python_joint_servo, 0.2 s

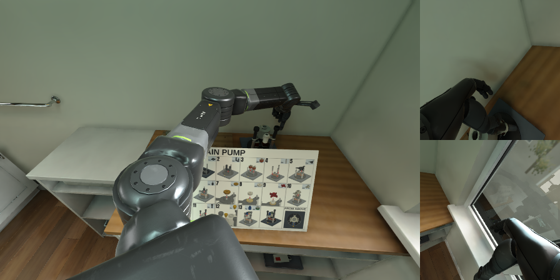R joints 108 49 -65 108 -99 103 -125, 443 -212 1308, 0 0 -100, 100 0 0, 96, tips 15 -12 123, 21 106 124, 4 106 125, -13 107 122, -28 104 102. L joints 83 51 -88 53 60 -58 53, 623 533 1009, 1 0 -100, -75 -66 0, 48, tips 21 -21 124, 24 -84 125, 6 -84 125, -10 -40 66, -21 -39 59. Torso joints 383. Base. Head 65 41. Camera 31 77 1484, 32 69 -65, 91 -42 0
right.servo_j([1.877, 0.855, -1.141, 1.885, -1.735, 1.796, -2.178])
right.gripper.move(0.096)
right.move_thumb(0.015, -0.012, 0.123)
right.move_index(0.021, 0.106, 0.124)
right.move_middle(0.004, 0.106, 0.125)
right.move_ring(-0.013, 0.107, 0.122)
right.move_little(-0.028, 0.104, 0.102)
left.servo_j([1.444, 0.896, -1.539, 0.930, 1.045, -1.019, 0.925])
left.gripper.move(0.048)
left.move_thumb(0.021, -0.021, 0.124)
left.move_index(0.024, -0.084, 0.125)
left.move_middle(0.006, -0.084, 0.125)
left.move_ring(-0.010, -0.040, 0.066)
left.move_little(-0.021, -0.039, 0.059)
torso.move(0.383)
base.move(0.000, 0.000, 0.000)
head.move(1.136, 0.712)

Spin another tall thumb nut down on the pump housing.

right.servo_j([1.878, 0.854, -1.141, 1.886, -1.735, 1.797, -2.177])
left.servo_j([1.447, 0.957, -1.561, 1.006, 1.045, -1.019, 0.947])
left.gripper.move(0.062)
left.move_thumb(0.016, -0.006, 0.124)
left.move_index(0.024, -0.085, 0.125)
left.move_little(-0.021, -0.040, 0.059)
